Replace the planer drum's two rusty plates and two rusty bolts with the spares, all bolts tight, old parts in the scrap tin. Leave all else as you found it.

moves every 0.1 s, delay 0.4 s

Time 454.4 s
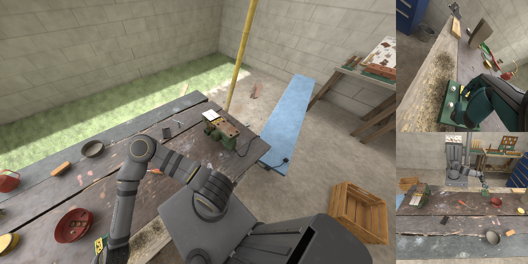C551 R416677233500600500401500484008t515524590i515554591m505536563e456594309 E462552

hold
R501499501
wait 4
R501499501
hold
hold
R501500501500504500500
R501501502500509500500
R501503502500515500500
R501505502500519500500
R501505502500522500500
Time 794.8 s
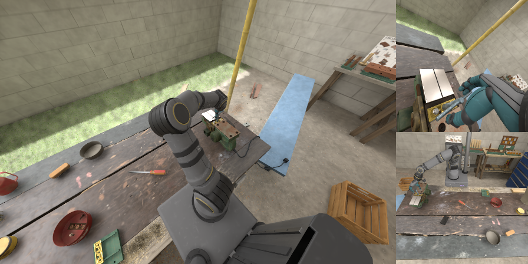C551 R530638397499600499548502588052t512507605i520571605m505572605e479563312 E462552

R503500500500558499500e511544532
R503501500500558499500
R502501499500558499500
R502501499500557499500
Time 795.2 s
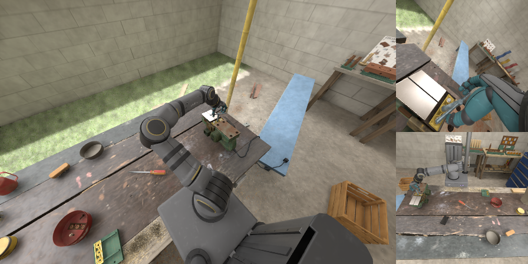C551 R530637398499600500589501547052t512507605i520571605m505572605e465585318 E462552

R502500498500555499500
R502500498499541500500
hold
Rt501500500
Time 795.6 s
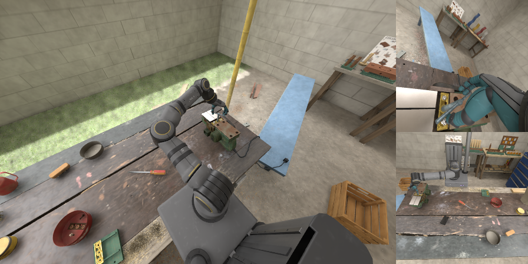C551 R530637398499600500599501488052t512507605i520571605m505572605e469597328 E462552

hold
hold
hold
R499499501501476500500m500499500e476499485
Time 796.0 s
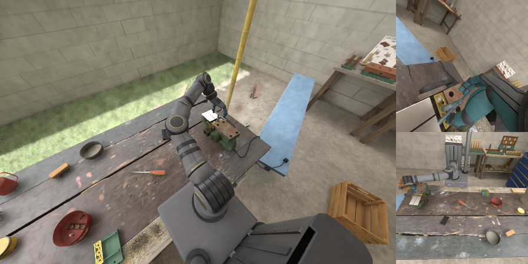C551 R530638397500600500583500444052t512507605i520571605m505572605e480599336 E462552

R498497501501450500500
R497494501501429500500e445485454
R497490499500419499500e452470448
R498489498500415498500e468452448
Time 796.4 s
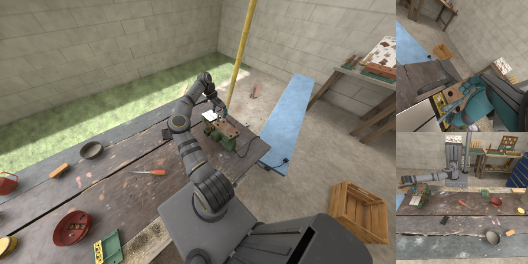C551 R531637397500600500581500441053t512507605i520571605m505572605e481599337 E462552

R499488498500414498500e492430451
R500489496501414498500m500501500e524409456
R500492496501415498500
R501496495501415499500
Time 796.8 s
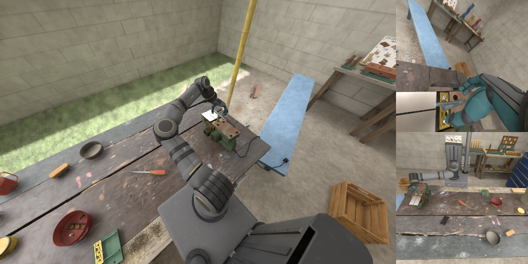C551 R530636398498600500600502495052t513507605i520571605m505572605e469595327 E462552

R501497496502415499500
R500494498503414499500e592457497
R500490500504414500500e568487515
R500491501504413501500e548510533
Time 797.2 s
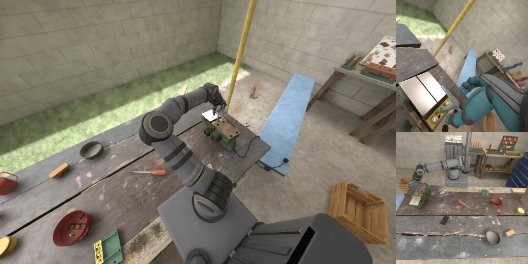C551 R529633397498600498566503575052t513507605i520571605m505572605e471572314 E462552

R501494500503413502500e539525546
R502498499502413502500e537536552
R503500498501417503500
R503505497500438503500
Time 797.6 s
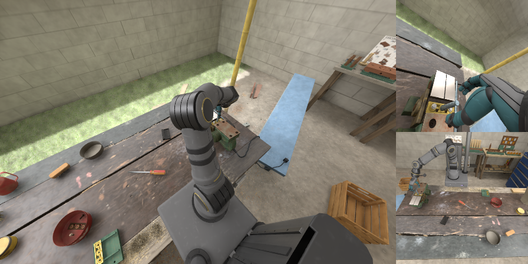C551 R529633396500600497484503599053t513507605i520571605m505572605e498554312 E462552

R503510497499463502500
R502516497
R500518498
R500514499
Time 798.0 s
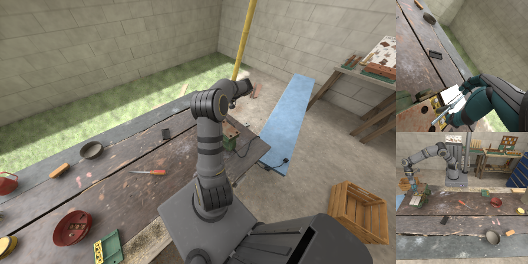C551 R529632396502600501413502549053t513507605i520571605m505572605e509562325 E462552

hold
hold
hold
hold
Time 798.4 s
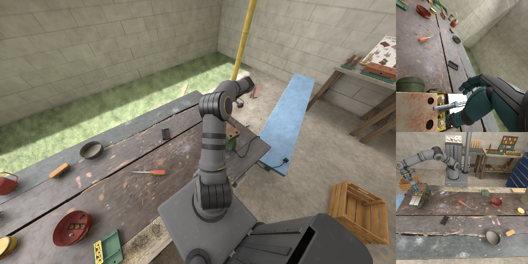C551 R530635396500600500402500519053t513507605i520571605m505572605e514568331 E462552

R499500501500516500500
R498500501500533500500
R498500501500547500500e480474475
R498499500500554500500
